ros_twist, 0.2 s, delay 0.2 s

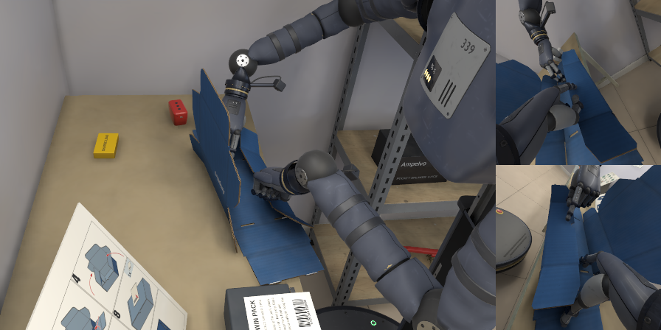R 404 -344 13, 9 3 -100, 19 98 5, 96, tips 14 -14 121, 24 106 124, 6 105 125, -10 40 67, -21 39 59. L 319 -116 32, 17 3 -99, -31 95 -3, 0, tips 33 -78 94, 33 -126 113, 5 -40 64, -10 -37 59, -22 -38 54. Base. Camera 457 594 723, -9 -78 -63, -100 4 8

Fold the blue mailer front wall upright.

right_twist: {linear: {x: 0.000, y: 0.000, z: 0.000}, angular: {x: 0.00, y: 0.00, z: 0.00}}
right_gripper: {position: 0.096}
right_thumb: {thumb_x: 0.000, thumb_y: 0.000, thumb_z: 0.000}
right_index: {index_x: 0.000, index_y: 0.000, index_z: 0.000}
right_middle: {middle_x: 0.002, middle_y: 0.005, middle_z: -0.004}
right_ring: {ring_x: 0.000, ring_y: 0.000, ring_z: 0.000}
right_little: {little_x: 0.000, little_y: 0.000, little_z: 0.000}
left_twist: {linear: {x: -0.019, y: -0.007, z: -0.027}, angular: {x: 0.00, y: 0.00, z: 0.00}}
left_gripper: {position: 0.000}
left_thumb: {thumb_x: 0.000, thumb_y: 0.000, thumb_z: 0.000}
left_index: {index_x: -0.011, index_y: 0.027, index_z: 0.011}
left_middle: {middle_x: 0.000, middle_y: 0.000, middle_z: 0.000}
left_ring: {ring_x: 0.000, ring_y: 0.000, ring_z: 0.000}
left_little: {little_x: 0.000, little_y: 0.000, little_z: 0.000}
cmd_vel: {linear: {x: 0.000, y: 0.000}, angular: {z: 0.00}}
